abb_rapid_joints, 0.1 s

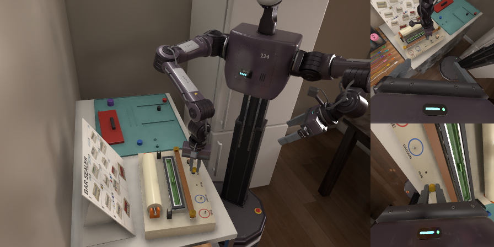R joints 91 20 -108 84 -72 3 133, 505 -77 1004, -1 0 -100, 35 -94 0, 16. L joints 138 66 -126 103 -62 53 49, 469 220 1287, -2 -67 -74, -100 3 0, 110. Torso joints 879. Base. Camera 1319 244 1830, -75 -35 -57, -46 89 6
T_ROB_R: MoveAbsJ [90.6,20.1,-108.3,83.7,-72.3,2.7,133.4], vmax, fine, tool0;
T_ROB_R: g_MoveTo 16.1;
T_ROB_L: MoveAbsJ [138.1,65.9,-126.3,102.8,-62.4,53.3,48.6], vmax, fine, tool0;
T_ROB_L: g_MoveTo 110.0;
Set_torso [879.4];
Set_base [0.0,0.0,0.0];

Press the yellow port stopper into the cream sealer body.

T_ROB_R: MoveAbsJ [88.7,15.1,-108.7,76.9,-71.1,2.9,131.8], vmax, fine, tool0;
T_ROB_R: g_MoveTo 8.9;
T_ROB_L: MoveAbsJ [138.1,65.9,-126.1,103.0,-62.4,53.3,48.9], vmax, fine, tool0;
